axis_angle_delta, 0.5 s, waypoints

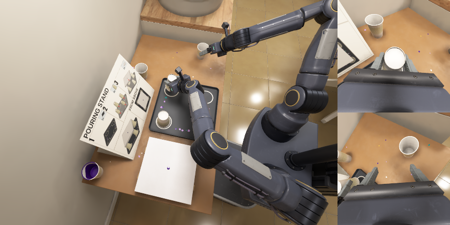R 510 -414 154, 55 -24 -80, -63 -75 -20, 92. L 648 -193 98, 67 -45 -60, -55 -83 1, 53. Base. Camera 471 313 838, 14 -39 -91, -93 -37 2

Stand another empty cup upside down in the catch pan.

right position: 0.5 -6.9 -2.6; rotation: -0.92 -0.26 0.30 18.6
left position: 0.0 0.1 -0.5; rotation: 0.88 -0.45 -0.17 0.6; gripper: 5.1
base: 0.0 0.0 0.0
